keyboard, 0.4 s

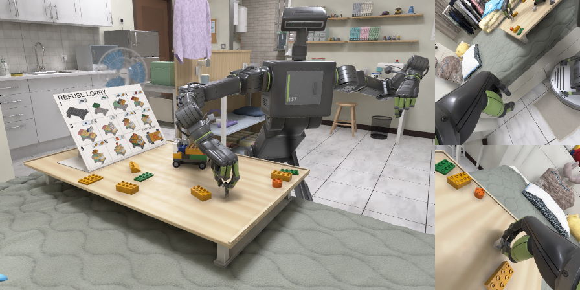R 21 375 842, 0 100 0, 89 -1 -45, 10, tips 15 35 123, 24 60 125, 6 60 125, -9 40 59, -21 40 54. L 743 254 1265, 0 100 1, 66 0 75, 6, tips 15 -32 125, 16 -62 125, 6 -43 75, -10 -40 66, -22 -39 60. Base. Camera 529, 0 29 96, 100 0 0

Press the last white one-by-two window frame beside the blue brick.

R> a12 r31 w21 e6 j1 x10 thumb -1 -9 4 index 1 4 1 middle 1 3 2 ring 0 1 -3 little 0 1 -1
